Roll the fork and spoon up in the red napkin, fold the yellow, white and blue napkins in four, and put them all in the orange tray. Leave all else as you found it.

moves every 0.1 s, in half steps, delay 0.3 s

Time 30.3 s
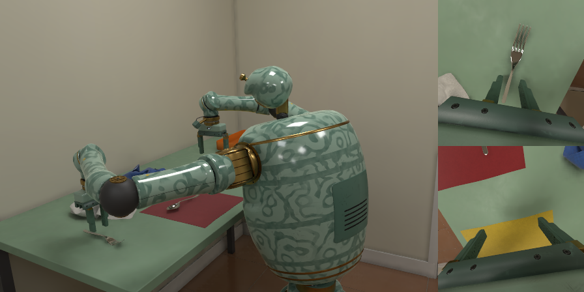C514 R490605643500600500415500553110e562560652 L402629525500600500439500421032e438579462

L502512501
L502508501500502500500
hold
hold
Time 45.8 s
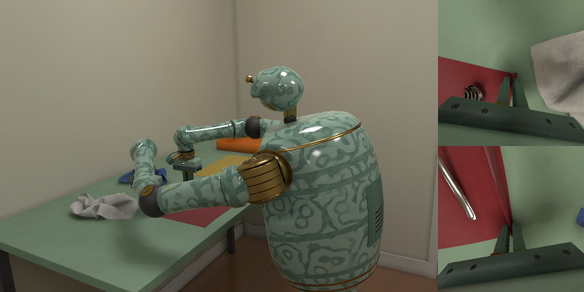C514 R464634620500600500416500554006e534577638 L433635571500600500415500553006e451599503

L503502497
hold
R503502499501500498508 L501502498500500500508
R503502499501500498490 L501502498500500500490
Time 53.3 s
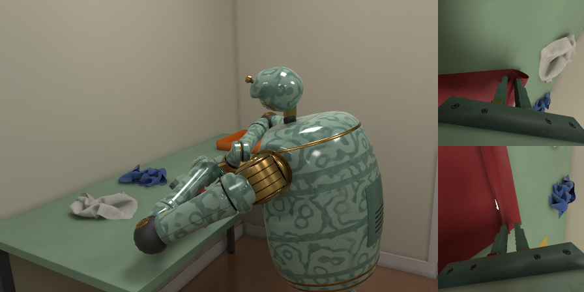C514 R485629606444574536437433540016e552576649 L454630557443574535437433540016e451613478

R519474487495500490500 L521474486494500492500e475436505
R521482486493500487500 L524482484493500487500
R526488483490500484503 L526488483491500482503
R529490482489500482500 L529490482489500482500
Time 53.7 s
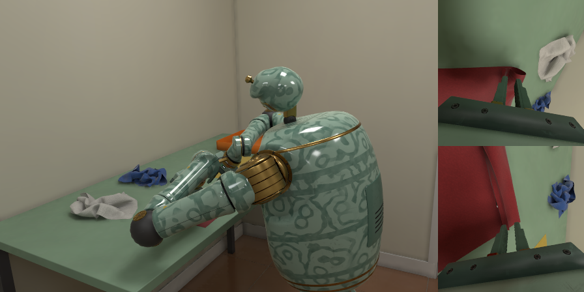C514 R489623604448578533434438542016e552571649 L458624555447578533434438542016e447603480

R531492480489500482500 L531492480487500481500
R532494479487500481500 L531494480487500481500
R532498479487500481503 L531496480489498482503
R531498480489500482500 L532496479489500482500
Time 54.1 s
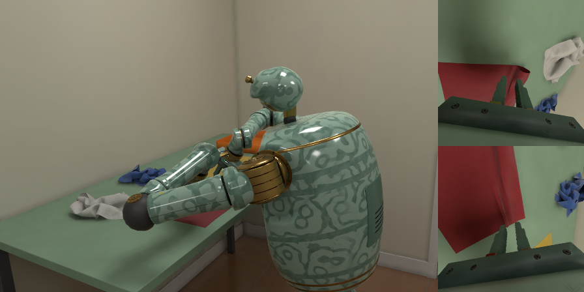C514 R494622601456585528428448546019e553566648 L463622552456585528428448546019e445594481

R531498480489500482500 L532498479487500481500
R529502480487500481500 L531502482488500479500
R529508482488500479500 L530506484488500479500e499500502
R528514484488500479500 L528512484488500479500
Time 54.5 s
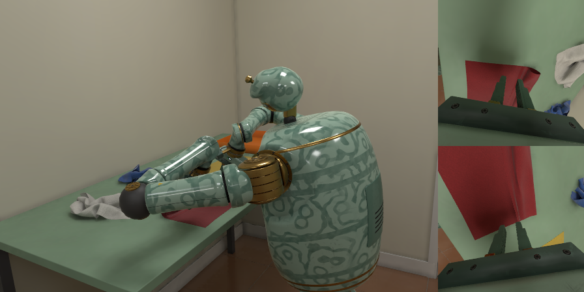C514 R501621596470593519421464550022e554563648 L470621547469593519421464550022e444587481

R528516484488500479503 L527516481488500479503
R526520483488500479500 L526522483488500479500
R526526483488500479500 L526526483488500479500
R526530483488500479500 L526528483488500479500
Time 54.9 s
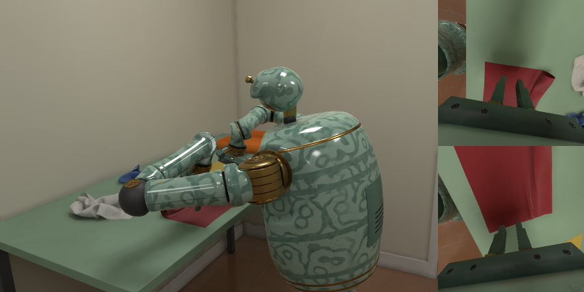C514 R506623593482598512417478552023e554564648 L475624544482598511418479552023e444588481

R523528486487500481500 L523528486489500482500
R516518490491500489500 L516518490493500489500
hold
R503500499
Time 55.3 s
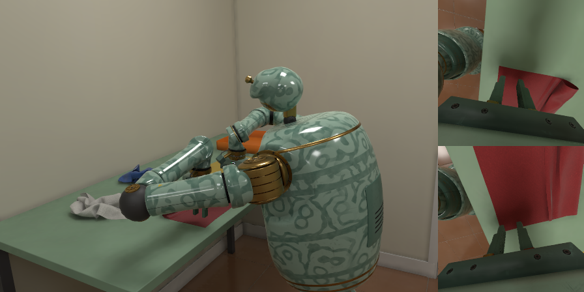C514 R512629590497600503415496553025e553568649 L481629541497600502416496554025e444592480

hold
hold
hold
R500506500 L502506501
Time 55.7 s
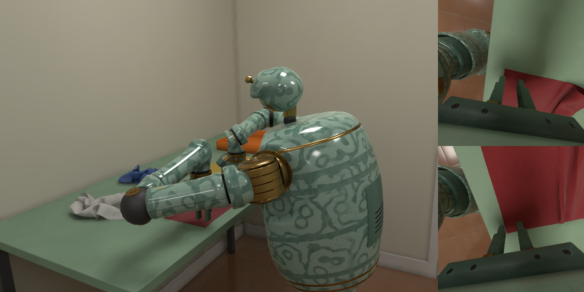C514 R513630589500600500415500553025e553569649 L482631540500600500416500554025e444593480

R500514500 L503514499
R500516500 L501516498
R500512500 L500512500
R500508500 L500508500e504516499
R503506499 L502506501
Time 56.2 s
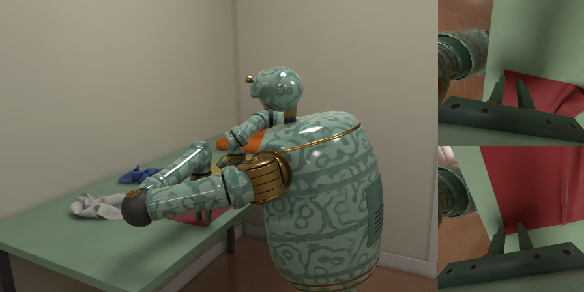C514 R513633589500600500415500553025e553570649 L482633540500600500416500554025e445595479

R503504499 L501504498
R500502500 L501504498
R500502500
hold
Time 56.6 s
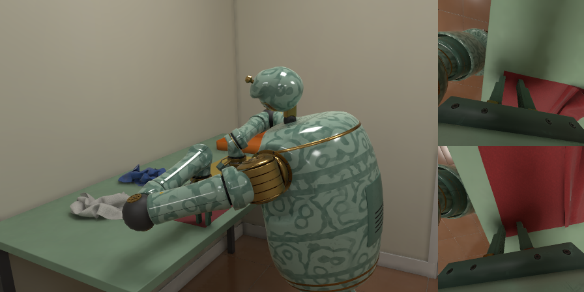C514 R513634589500600500415500553025e553571649 L482635540500600500416500554025e446597479

hold
hold
R500504500
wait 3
R500502500500500500497 L500502500498500499497
hold
hold
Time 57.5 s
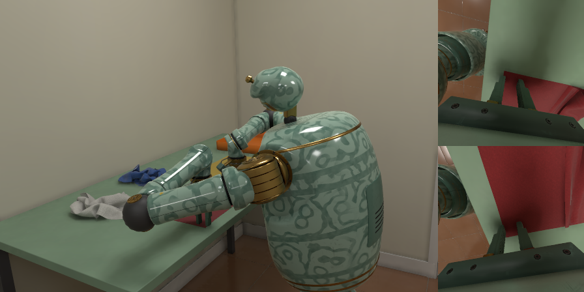C514 R513634589500600500415500553025e553572649 L482635540499600501416499554025e446597479

hold
R500502500500500500496 L500502500500500500496
R497502501
R497502501502500501496 L497502501500500500496
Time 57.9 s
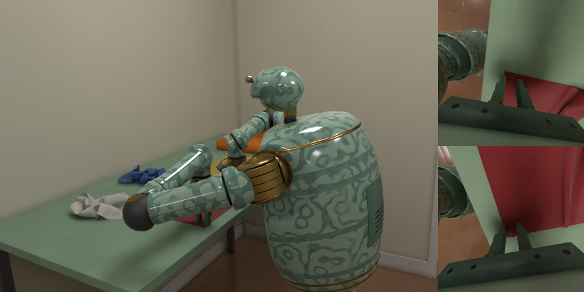C514 R513634589500600500415500553022e553572649 L482635540500600500416500554022e445597480

R497502503 L495502503
R497502503500500500496 L495502503500500500496
R495502503 L495502503
R495502503500500500497 L495502503500500500497
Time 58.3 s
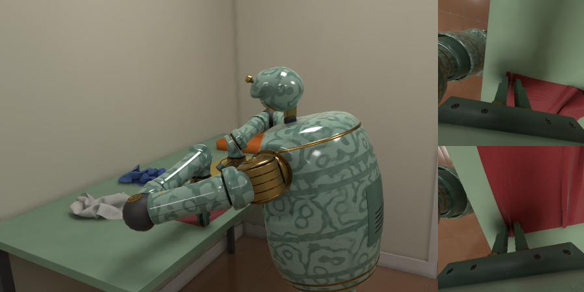C514 R512634589500600500415500553010e553572649 L481635540500600500416500554010e446597480

R495502503 L495502503
R497502503500500500497 L496502501500500500497
R497502503 L497502501
R497502503500500500505 L497502503500500500505
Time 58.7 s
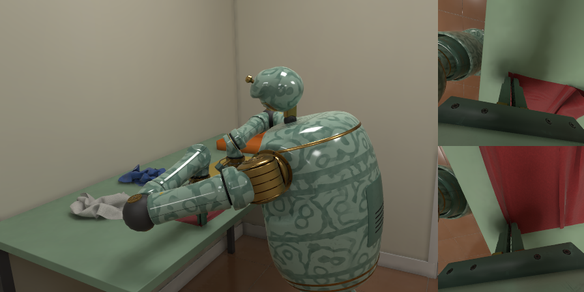C514 R511634590500600500415500553005e553572649 L480635541500600500416500554005e446597480

R497502501
hold
R500502500502500501495 L498502499500500500495
hold
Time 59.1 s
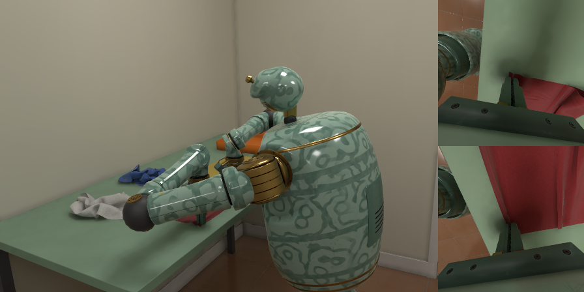C514 R511634590500600499415500553004e553572649 L480635541500600500416500554003e446597480

hold
hold
hold
hold
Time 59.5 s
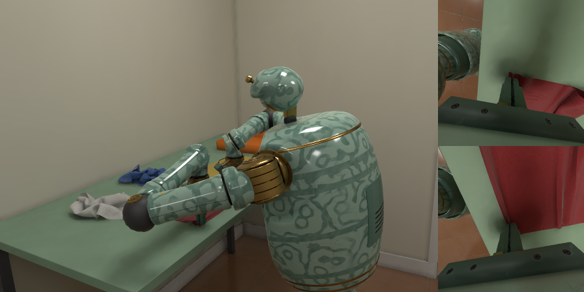C514 R511634590500600500415500553002e552572649 L480635541500600500416500554002e446597479

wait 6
R497486503 L497488501
R494470505 L494472505
R492462504 L492462506
R490462505 L490462505
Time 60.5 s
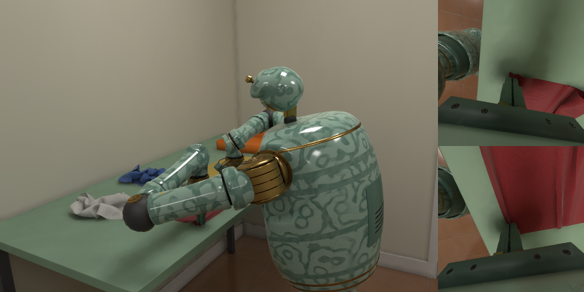C514 R510634591500600500415500553002e553571649 L479634541500600500416500554002e445596480

R487460508 L485462508
R484460510 L482460511
R479462512 L481460515e497474510
R476462516 L476462516e499478510
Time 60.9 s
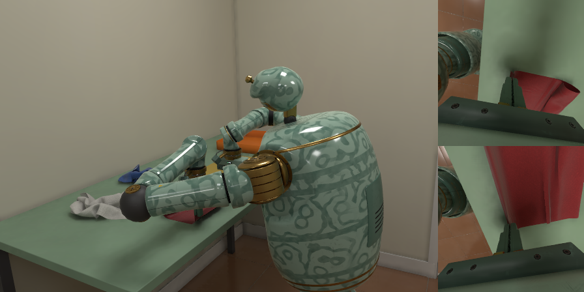C514 R508624592500600500415500553002e553565649 L476625543500600500416500554002e444589481

R474466517 L474466517
R471468518500500500500 L472466516
R469470520499500497500 L471470518499498497500
R468472521497500495500 L469472520497500495500e500468508
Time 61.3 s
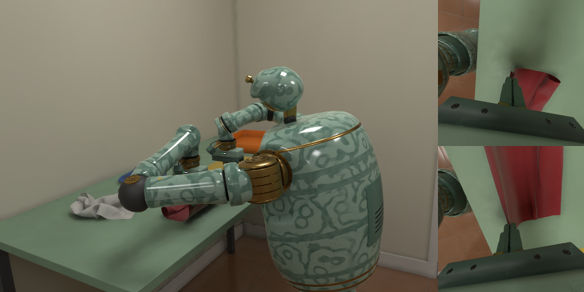C514 R503618595500600500415500553002e553561648 L472618546500600500416500554002e444584482

R466476521497500495500 L466476523497500495500e500470513
R466478523497500495500 L463478524497500495500
R463484524497500495500 L461484523497500495500
R463490524497500495500 L462488522497500495500
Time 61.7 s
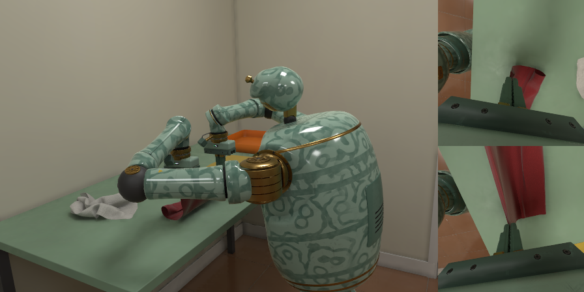C514 R495611600503600498415504553002e551559646 L464612551503600498416504553002e443577485

R461496523495500494500 L461494523497500495500e503484518
R461500525495500494500 L463500524497500495500
R462506526496500492500 L463504524495500494500
R463508524496500492500 L464508522496500492500
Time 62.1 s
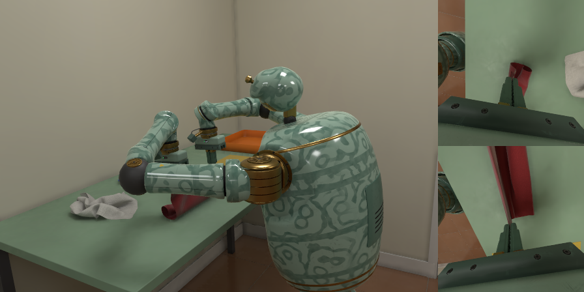C514 R488609605507600496416508553002e547559644 L457610556507600495416509553002e444574489

R463510524496500492500 L464508522496500492500
R466510523496500492500 L466510521496500492500
R469514520496500492500 L471514518495500494500
R471520518495500494500 L474520515495500494500
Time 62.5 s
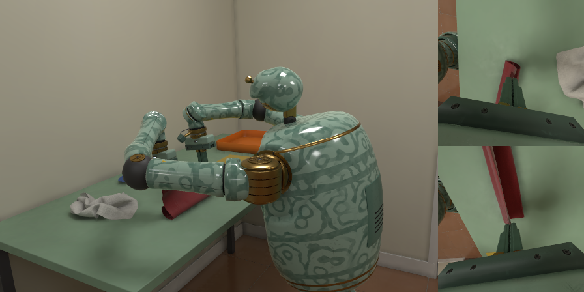C514 R479611610514599491416516552002e540561640 L448612561514599491417516553002e445574495

R473526519495500494500 L474526515495500494500
R476530517497502495500 L477530514495500494500
R479532514498500493500 L482532511497500495500
R482532511498500493500 L484530510497500495500
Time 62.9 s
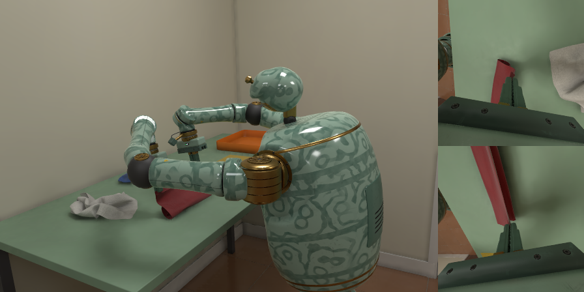C514 R473615614518598488417522552002e534565636 L443616565518598488418522552002e447576501

R484530510497500495500 L487530507497500495500
R486528510497500497500 L490528505497500497500
R489528507497500497500 L492528506497500497500
R489530507499500496500 L492528504497500497500
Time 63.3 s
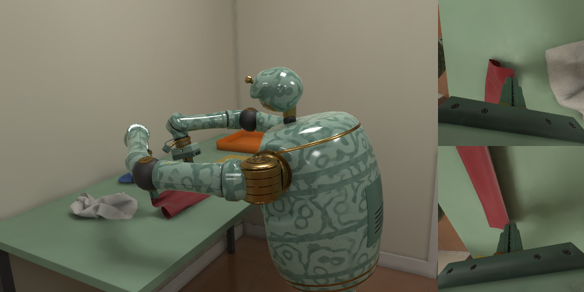C514 R468622617522596486419527552002e528570631 L439623567523596486419527552002e449580506

R492530506499500496500 L495528503499500497500
R494528505499500497500 L497526501499500497500
R499516502 L500516500
R502504501
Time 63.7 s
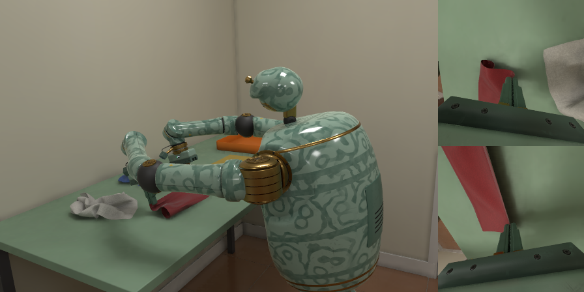C514 R466628619525595484419530551002e525574627 L438629568525595484419530551002e451584510

hold
hold
hold
R500500500501500498510 L501498498498500499510
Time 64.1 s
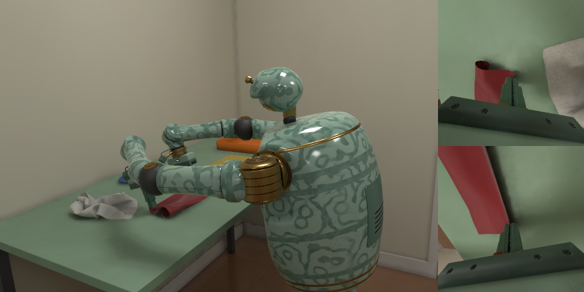C514 R466631619525595484419530551002e524576627 L437631568526595484420530551002e451585510

R500498500501500498506 L501498498500500500506
R501498498 L503498499500500500500
hold
R503498499500500500507 L502498501500500500507
hold
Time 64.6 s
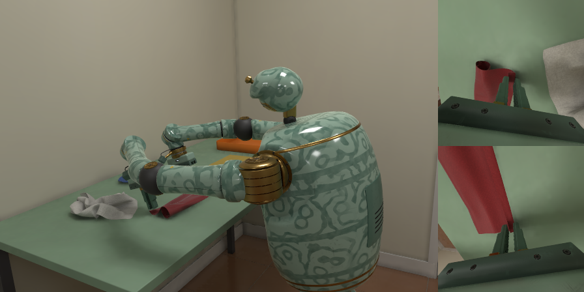C514 R465631619526595484420531551005e524576626 L437631568526595483420531551005e451585510

hold
hold
R501500498499500502506 L501498498500500500506
hold
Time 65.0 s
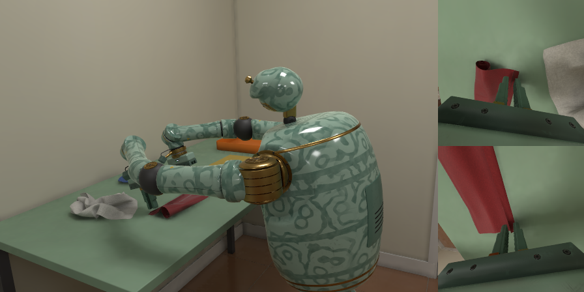C514 R466631619526595484420531551012e524576626 L437631568526595483420531551012e451585510

R500498500500500500503 L500498500500500500503
R499490502501500503500 L499492502501500503500
R497480503505500506503 L497482503504500508503
R494468505506500508500 L494468505506500508500
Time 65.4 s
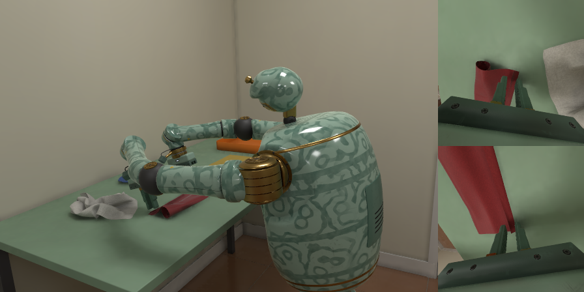C514 R466631619526595483420531551021e524576627 L437631568526595483420531551021e451585510

R492462504506500508500 L492462504506500508500
R495474503 L495472503
R497490501
R500498500
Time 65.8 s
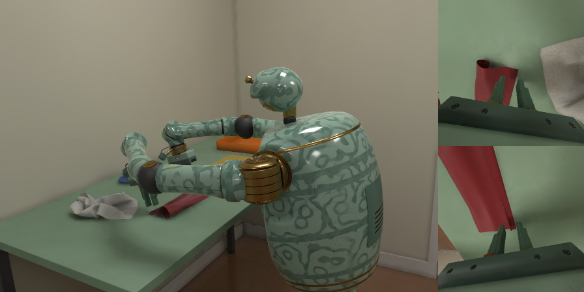C514 R464625620521597487418525552024e525572628 L436625569521597487418525552024e450582509

R501498498 L501500498
hold
hold
hold
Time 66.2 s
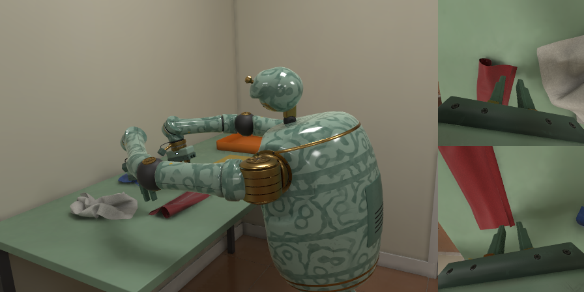C514 R464624620521597487418524552024e525572628 L436624569520597487418524552024e450581509

L501498498
L501498498
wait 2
R507486490503500505510 L511486499503500505510
R513474479503500509520 L519474500504500508521e493496481
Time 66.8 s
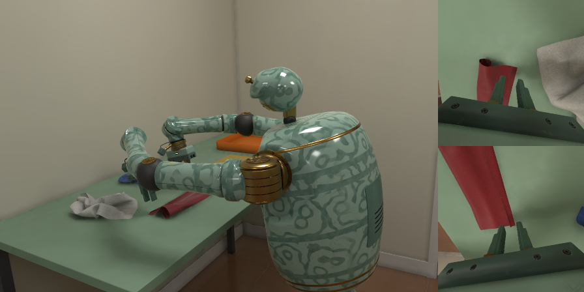C514 R464624620521597487418524552024e525572628 L436624569521597487418524552024e450581509

R517468474505500510500 L523470499505500510500
R517474474506500508511 L525476500506500508510
R515482471506500508500 L527482500506500508500
R516488469505500510510 L529488501506500508508
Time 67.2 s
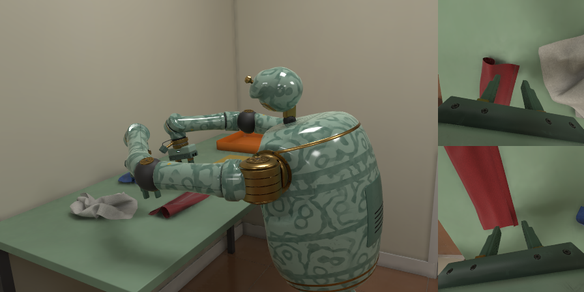C514 R466619616515598490417518553055e529569632 L439619569515598490417518553055e449580506

R517492466505500510500 L533492502505500510500
R517496466505500510510 L537496503506500508509
R518498464505500510500 L538500506506500508500
R518498462506500508510 L542502507506500508508
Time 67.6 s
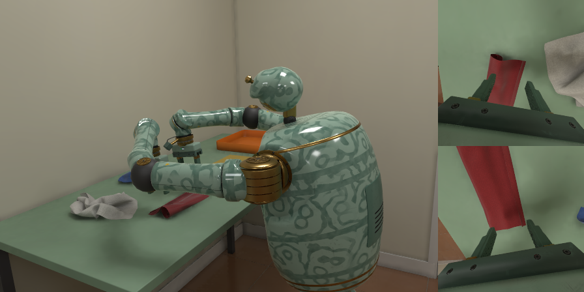C514 R469617610509599494416511553065e533566635 L445617569509599494416511553063e447579502

R519498460506500508500 L546502508505500510500
R517498459506500508500 L544502506506500508500
R510498474 L530500505503500505500
R506500489499500502500
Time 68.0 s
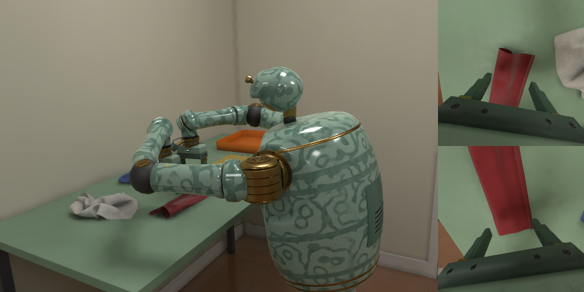C514 R473617602502600499416503553085e535564637 L453618571502600498415503553080e447580501

L502498501
hold
R501502498 L501502498
R501524498 L502524501
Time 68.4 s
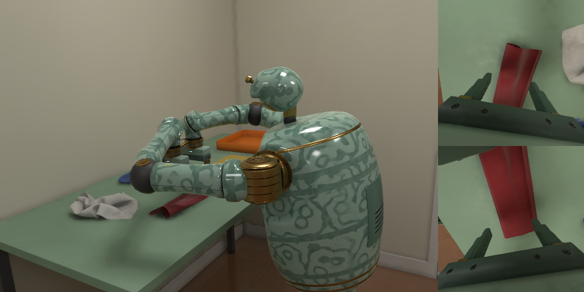C514 R474617599500600500416500554085e536564637 L457618571500600500415500553080e447580501

R501546496 L504548501e504544501
R501554496 L503556503
R501548496 L501548503
R501538496 L502536501
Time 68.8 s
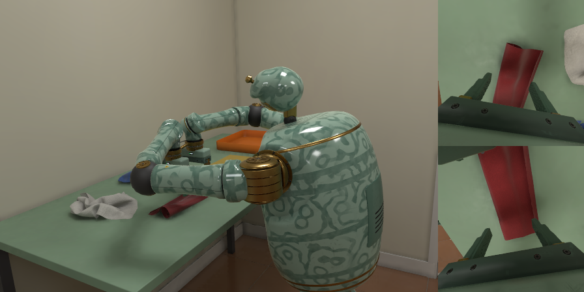C514 R474624598500600500416500554085e535567638 L457625572500600499415500553080e448584501

R501530498 L503528499
R503522499 L501522498
R502516501 L500516500
R503510499 L500510500
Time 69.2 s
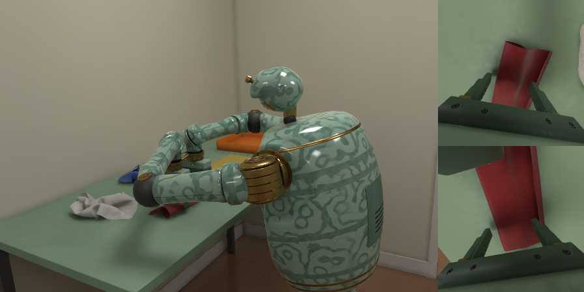C514 R474631598500600499416500554085e535572638 L457632572500600500415500553080e449591501

R501506498 L503506499
L501502498
R500500500
hold
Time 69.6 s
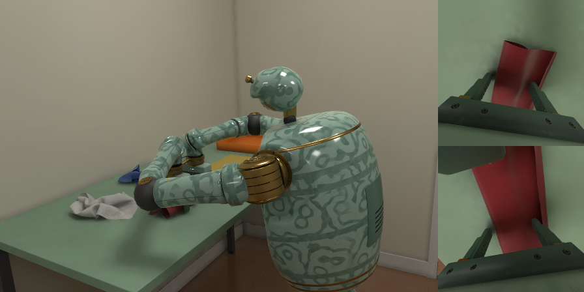C514 R474634598500600499416500554085e535574638 L457634572500600500415500553080e449593501

hold
R502498501502500501497 L502498501500500500497
hold
R501498498500500500497 L500500500500500500496
L501500498
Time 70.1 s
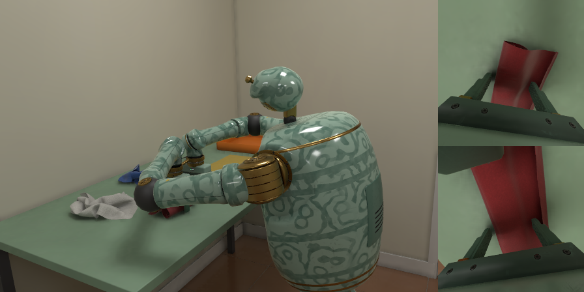C514 R474634598500600500416500554082e535574638 L457634572500600500415500553077e449593501

hold
hold
R502500501500500500497 L500498500500500500497
hold
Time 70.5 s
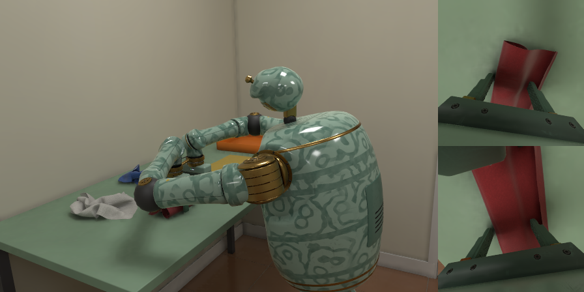C514 R474634598500600500416500554079e535574638 L457635572500600500415500553073e449593501

R502498501500500500497 L502498501500500500497
hold
R501498498
R501500498500500500497 L501500498500500500497
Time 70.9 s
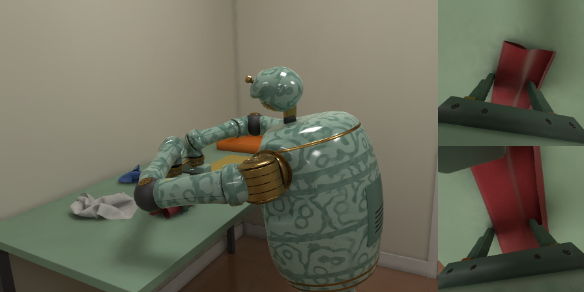C514 R474634598500600500416500554073e535574638 L457634572500600500415500553067e449593501

hold
R500498500500500500497 L501500498500500500497
R500498500
R500498500500500500497 L500498500500500500497
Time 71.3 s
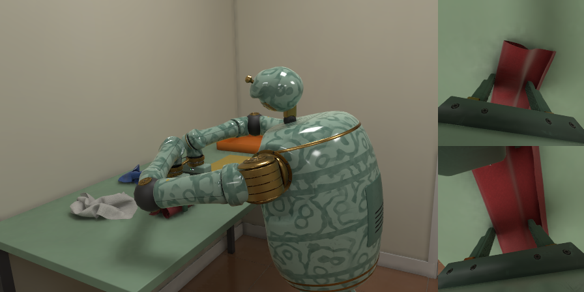C514 R474634598500600500416500554070e535574638 L457635572500600500415500553064e449593501

hold
hold
R503500499
hold
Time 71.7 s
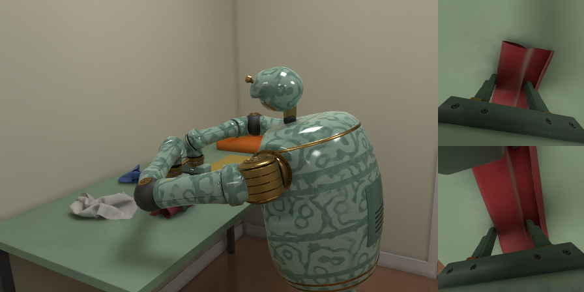C514 R474634598500600500416500554064e535574638 L457634572500600500415500553058e449593501

hold
L503500499500500500503
hold
L501498498500500500497
L500498500
